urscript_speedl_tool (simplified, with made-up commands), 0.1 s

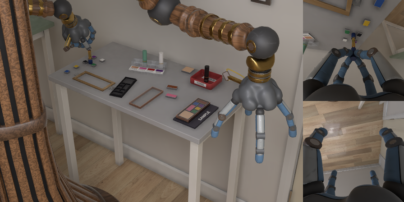R 279 781 1050, 3 100 1, 100 -3 -5, 195, tips 0 -110 179, 109 0 179, 0 109 179, -109 0 179. L -317 899 1915, 20 80 56, -85 43 -30, 13, tips 0 16 178, 17 0 179, 1 -17 178, -16 0 177. Camera 1017, -1 54 84, 100 2 0

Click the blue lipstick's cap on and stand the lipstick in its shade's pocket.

right: speedl(in_tool([0.000, 0.000, 0.000, 0.00, 0.00, 0.00]), a=5)
right: rq_move(0)
right: set_thumb([0.000, 0.000, 0.000])
right: set_index([0.000, 0.000, 0.000])
right: set_middle([0.000, 0.000, 0.000])
right: set_ring([0.000, 0.000, 0.000])
left: speedl(in_tool([0.009, 0.015, 0.020, 0.03, 0.03, 0.00]), a=5)
left: rq_move(254)
left: set_thumb([0.000, 0.000, 0.000])
left: set_index([0.000, 0.000, 0.000])
left: set_middle([0.000, 0.000, 0.000])
left: set_ring([0.000, 0.000, 0.000])
